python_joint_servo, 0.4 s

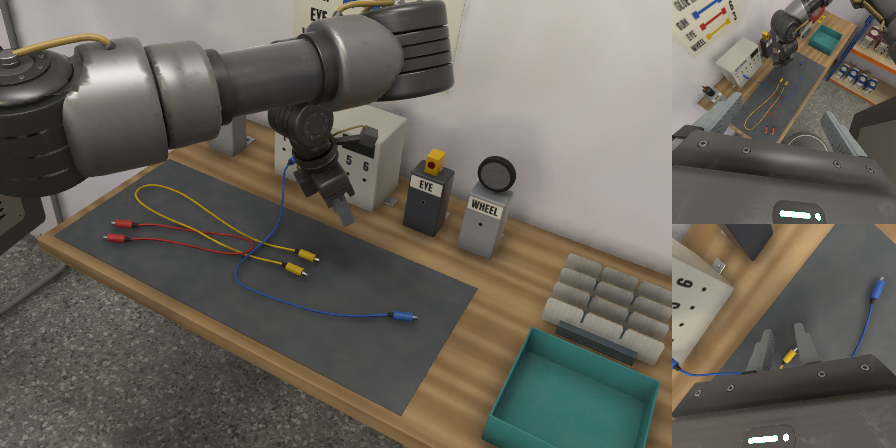R joints 94 43 -119 107 -71 -27 19, 530 -385 950, 28 -27 -92, -70 -71 -1, 30. L joints 124 27 -62 142 -65 8 -28, 332 4 1368, 30 -69 -66, -95 -30 -12, 110. Torso joints 833. Base. Camera -284 -674 1618, 73 27 -63, 39 -92 6
right.servo_j([1.640, 0.751, -2.081, 1.873, -1.232, -0.464, 0.333])
right.gripper.move(0.030)
left.servo_j([2.172, 0.475, -1.074, 2.484, -1.128, 0.145, -0.490])
left.gripper.move(0.110)
torso.move(0.833)
base.move(0.000, 0.000, 0.000)

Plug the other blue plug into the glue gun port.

right.servo_j([1.626, 0.949, -2.107, 1.952, -1.317, -0.487, 0.594])
left.servo_j([2.173, 0.474, -1.073, 2.484, -1.128, 0.146, -0.489])
